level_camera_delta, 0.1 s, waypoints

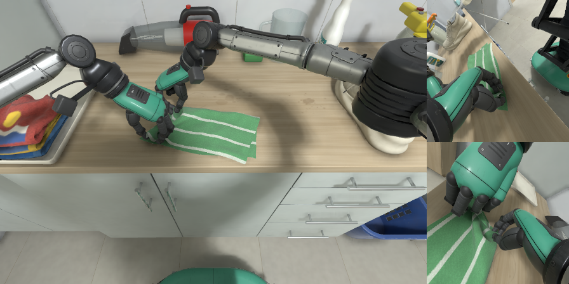R -106 397 418, 1 100 -2, -99 1 11, 0, tips 17 44 122, 24 57 124, 6 56 123, -10 43 56, -22 42 51. L -147 387 312, -8 100 2, -99 -9 9, 19, tips 15 -30 124, 24 -63 125, 7 -63 125, -10 -40 65, -22 -39 59. Base. Head 0 46. Camera 1292, 0 80 60, 100 0 0

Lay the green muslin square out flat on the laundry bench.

R499501501500500501500t500512494i498492497m500495497r500500500l501500500 L500500502500500499506t500503500i500497500m500497500r500500500l501500500 B500500500 E502500
